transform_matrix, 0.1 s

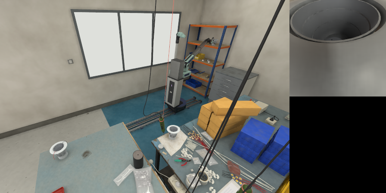R 1188 38 646, 85 -33 -41, -36 -93 0, 84. Base. Camera -2152 -1503 1174, 52 67 -53, 79 -62 0
matrix: 0.381 -0.361 0.851 1.188 -0.143 -0.933 -0.331 0.038 0.914 0.004 -0.407 0.646; gripper: 0.084
base: 0.000 0.000 0.000

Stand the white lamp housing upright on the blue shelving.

matrix: 0.382 -0.361 0.851 1.188 -0.144 -0.933 -0.331 0.038 0.913 0.005 -0.408 0.646; gripper: 0.096
